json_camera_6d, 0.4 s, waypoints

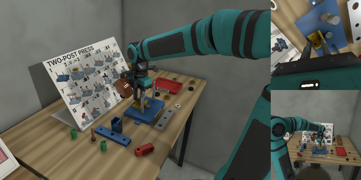R 15 41 872, -1 86 51, 69 38 -62, 33. Camera 530, 1 -86 -51
{"arm": {"position": [0.015, 0.041, 0.872], "rotation": [0.725, -0.344, 0.596, 0.688, 0.378, -0.619], "gripper": 0.033}}

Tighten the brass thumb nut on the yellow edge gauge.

{"arm": {"position": [0.015, 0.041, 0.872], "rotation": [0.690, -0.362, 0.626, 0.723, 0.360, -0.589], "gripper": 0.019}}
